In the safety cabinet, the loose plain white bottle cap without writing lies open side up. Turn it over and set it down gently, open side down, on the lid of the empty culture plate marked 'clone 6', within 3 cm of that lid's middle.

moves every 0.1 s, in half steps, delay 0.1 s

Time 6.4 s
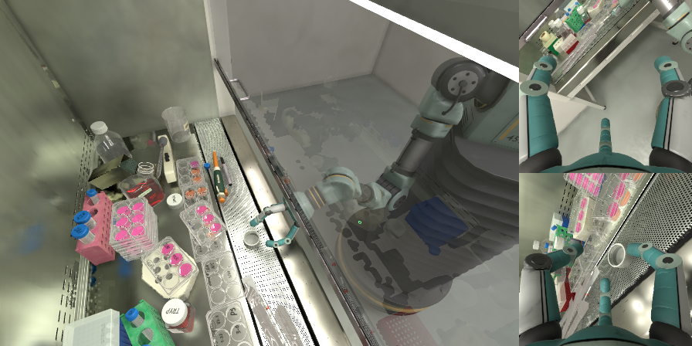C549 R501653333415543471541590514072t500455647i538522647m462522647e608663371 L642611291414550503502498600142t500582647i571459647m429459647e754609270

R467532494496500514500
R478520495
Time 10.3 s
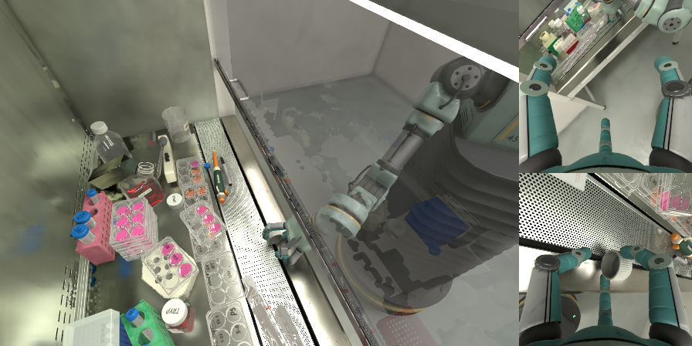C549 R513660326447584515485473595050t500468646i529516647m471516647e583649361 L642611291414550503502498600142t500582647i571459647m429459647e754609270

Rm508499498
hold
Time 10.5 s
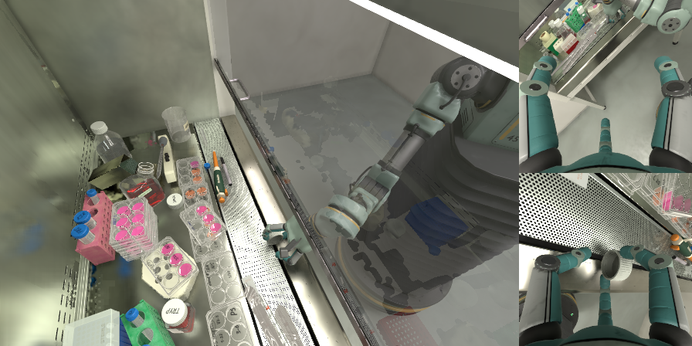C549 R513660326448584516484472595050t500468646i529516647m471516647e584649360 L642611291414550503502498600142t500582647i571459647m429459647e754609270

Ri491500498m509499498
hold
hold
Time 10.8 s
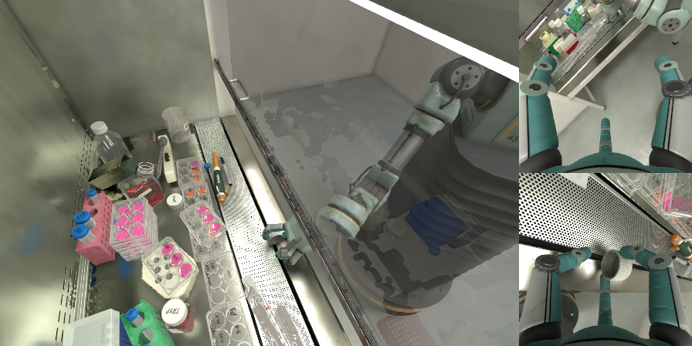C549 R513660326448584516484472595050t500468646i529516647m471516647e584649360 L642611291414550503502498600142t500582647i571459647m429459647e754609270

hold
R502496501i491499497m510500498
hold
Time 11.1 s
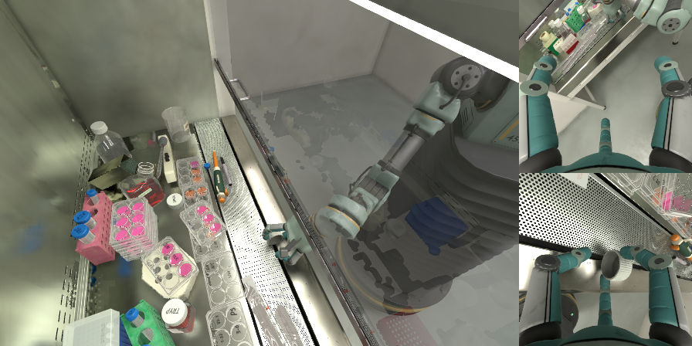C549 R513660326448584516484472595050t500468646i529516647m471516647e584649360 L642611291414550503502498600142t500582647i571459647m429459647e754609270

Ri490499497
hold
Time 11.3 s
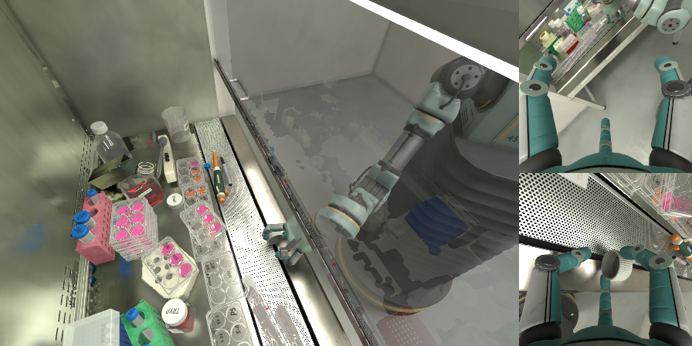C549 R513660326448584516484472595050t500468646i529516646m471517647e584649360 L642611291414550503502498600142t500582647i571459647m429459647e754609270

hold
Rm511499497
R503502503
R503504503
R504508502i489499497m511498497
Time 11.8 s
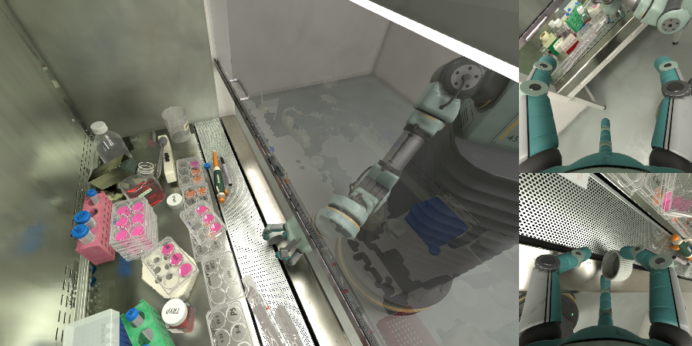C549 R513660326448584516484472595050t500468646i529516646m471517647e584649360 L642611291414550503502498600142t500582647i571459647m429459647e754609270

R504506502
R504508502i489499498
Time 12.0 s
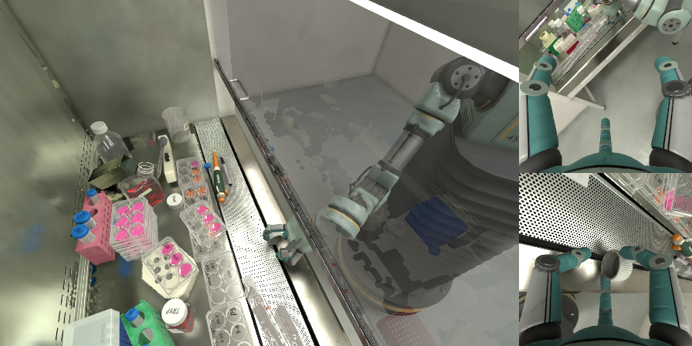C549 R513661326448584516484472595050t500468646i529516646m471517647e584649360 L642611291414550503502498600142t500582647i571459647m429459647e754609270

R503508503
R501508503i488499498
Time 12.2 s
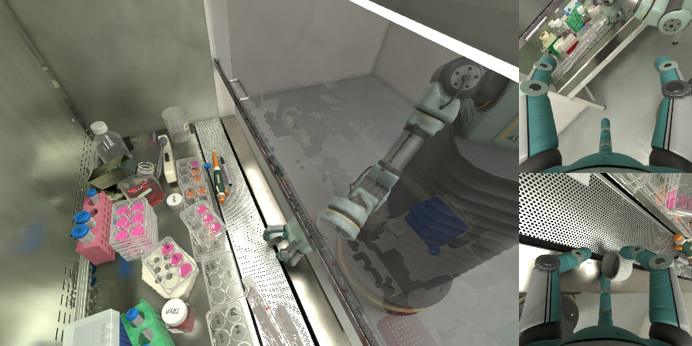C549 R513662326448584516484472595050t500468646i529516646m471517647e585650361 L642611291414550503502498600142t500582647i571459647m429459647e754609270

Rm511498497
R501496503
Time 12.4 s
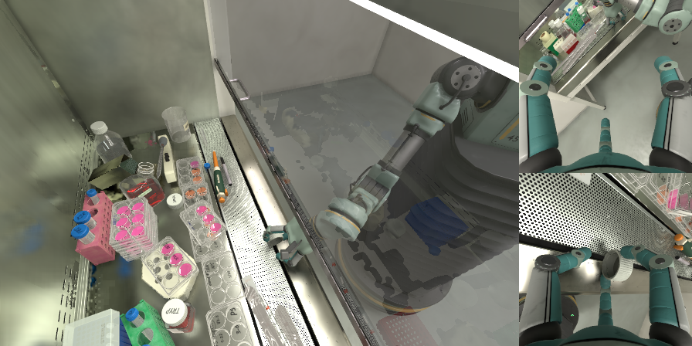C549 R513662326447584516484472595050t500468646i530516647m472516646e585650361 L642611291414550503502498600142t500582647i571459647m429459647e754609270

Ri486499497
Ri485499496m510498498
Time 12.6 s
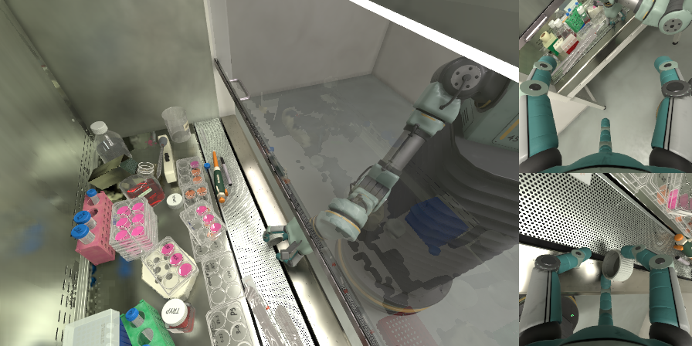C549 R513662326447584516484472595050t500468646i530517647m472516646e585650361 L642611291414550503502498600142t500582647i571459647m429459647e754609270

hold
hold
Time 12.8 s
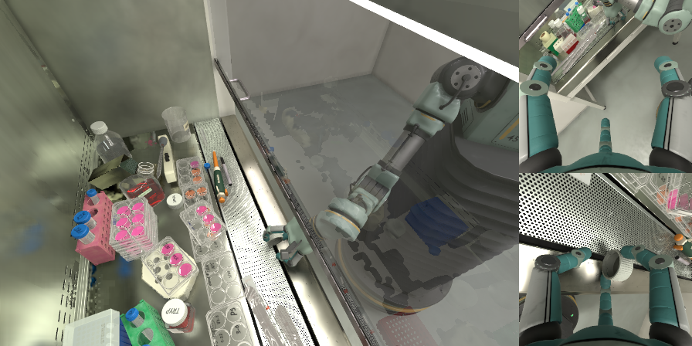C549 R513662326448584516484472595050t500468646i530517647m472516646e585650361 L642611291414550503502498600142t500582647i571459647m429459647e754609270

Ri485498496
Rt500493500i492502497m504502498
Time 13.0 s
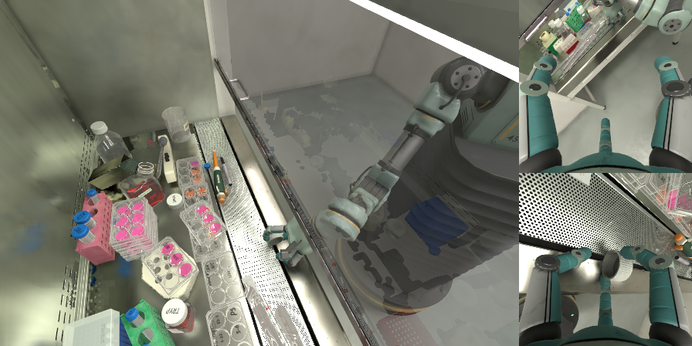C549 R513662326448584516484472595050t500468646i529517647m472516647e585650361 L642611291414550503502498600142t500582647i571459647m429459647e754609270

R501496503t500485500i500507498m496507499
Ri503508498m494508499
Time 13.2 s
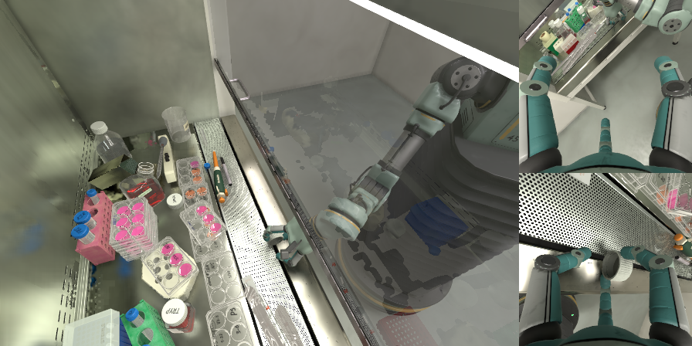C549 R513662326448584516484472595054t500464646i529518646m470518646e585650361 L642611291414550503502498600142t500582647i571459647m429459647e754609270

R501494503i505507499m493507499
R501494503t500495501i508503501m493504500
